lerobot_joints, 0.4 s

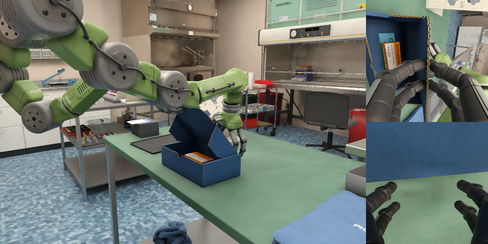R joints -12 49 8 40 153 111 66, 678 -29 64, 6 17 -98, -3 98 17, 92, tips 18 -54 147, 18 54 147, -18 54 147, -18 -54 147. L joints -43 -33 66 96 113 103 1, 496 6 235, 80 2 -59, 59 2 80, 0, tips 18 6 146, 18 -8 145, -18 -8 146, -18 6 145. Torso joints 748. Base. Camera 6 -784 383, 52 82 -21, 84 -54 -1
{"right_j1.pos": -12.2, "right_j2.pos": 48.9, "right_j3.pos": 8.2, "right_j4.pos": 39.6, "right_j5.pos": 152.9, "right_j6.pos": 111.0, "right_j7.pos": 65.6, "right_grip.pos": 73, "right_thumb_x.pos": 18.4, "right_thumb_y.pos": -54.1, "right_thumb_z.pos": 147.0, "right_index_x.pos": 18.4, "right_index_y.pos": 54.2, "right_index_z.pos": 146.8, "right_middle_x.pos": -18.4, "right_middle_y.pos": 53.8, "right_middle_z.pos": 146.5, "right_ring_x.pos": -18.4, "right_ring_y.pos": -54.2, "right_ring_z.pos": 146.9, "left_j1.pos": -42.9, "left_j2.pos": -33.4, "left_j3.pos": 66.1, "left_j4.pos": 96.2, "left_j5.pos": 113.2, "left_j6.pos": 103.4, "left_j7.pos": 0.8, "left_grip.pos": 0, "left_thumb_x.pos": 18.4, "left_thumb_y.pos": 6.1, "left_thumb_z.pos": 146.0, "left_index_x.pos": 18.4, "left_index_y.pos": -8.2, "left_index_z.pos": 145.2, "left_middle_x.pos": -18.4, "left_middle_y.pos": -7.9, "left_middle_z.pos": 145.7, "left_ring_x.pos": -18.4, "left_ring_y.pos": 6.3, "left_ring_z.pos": 145.5, "t1.pos": 748.0, "forward.pos": 0.0, "left.pos": 0.0, "turn_left.pos": 0.0}

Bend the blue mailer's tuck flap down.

{"right_j1.pos": -12.5, "right_j2.pos": 45.6, "right_j3.pos": 10.5, "right_j4.pos": 42.5, "right_j5.pos": 151.5, "right_j6.pos": 113.6, "right_j7.pos": 64.9, "right_grip.pos": 74, "right_thumb_x.pos": 18.4, "right_thumb_y.pos": -54.5, "right_thumb_z.pos": 146.9, "right_index_x.pos": 18.4, "right_index_y.pos": 54.5, "right_index_z.pos": 146.8, "right_middle_x.pos": -18.4, "right_middle_y.pos": 53.6, "right_middle_z.pos": 146.5, "right_ring_x.pos": -18.4, "right_ring_y.pos": -54.5, "right_ring_z.pos": 146.9, "left_j1.pos": -44.9, "left_j2.pos": -35.8, "left_j3.pos": 60.2, "left_j4.pos": 99.9, "left_j5.pos": 112.6, "left_j6.pos": 95.3, "left_j7.pos": 8.6, "left_grip.pos": 0, "left_thumb_x.pos": 18.4, "left_thumb_y.pos": -7.4, "left_thumb_z.pos": 139.5, "left_index_x.pos": 18.4, "left_index_y.pos": 5.3, "left_index_z.pos": 139.7, "left_middle_x.pos": -18.4, "left_middle_y.pos": 9.6, "left_middle_z.pos": 137.6, "left_ring_x.pos": -18.4, "left_ring_y.pos": -11.3, "left_ring_z.pos": 136.5, "t1.pos": 747.9, "forward.pos": 0.1, "left.pos": 0.0, "turn_left.pos": 0.0}
